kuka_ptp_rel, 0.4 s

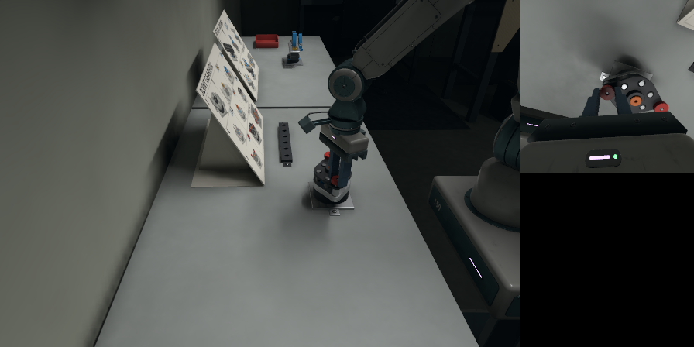R joints -34 18 -47 130 21 39 -53, 419 -49 96, 0 0 -100, 42 -91 0, 27. Torso joints 483. Camera 572 650 563, 2 -84 -55, -100 -2 -1

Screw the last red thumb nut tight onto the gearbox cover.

PTP_REL {A1 -8.58, A2 4.46, A3 -11.42, A4 0.15, A5 8.81, A6 2.74, A7 38.38}
GRIP(0.7)
